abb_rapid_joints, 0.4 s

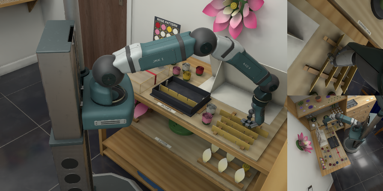R joints 2 65 61 59 58, 667 20 55, -37 52 -77, 35 -69 -64, 0, tips 44 59 113, 20 46 120, 5 46 118. Torso joints 636. Base. Camera 38 -822 859, 15 79 -59, 99 -15 5
MoveAbsJ [1.6,65.1,61.2,58.7,58.2], vmax, fine, tool0;
g_MoveTo 0.0;
Set_thumb [44.0,58.8,112.7];
Set_index [20.2,45.5,120.0];
Set_middle [5.0,46.0,117.8];
Set_torso [635.7];
Set_base [0.0,0.0,0.0];

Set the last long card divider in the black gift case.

MoveAbsJ [1.5,67.5,60.5,56.5,58.2], vmax, fine, tool0;
Set_thumb [43.9,58.9,112.7];
Set_index [20.8,45.4,119.4];
Set_middle [5.0,45.9,117.8];
Set_base [-0.1,0.0,0.0];
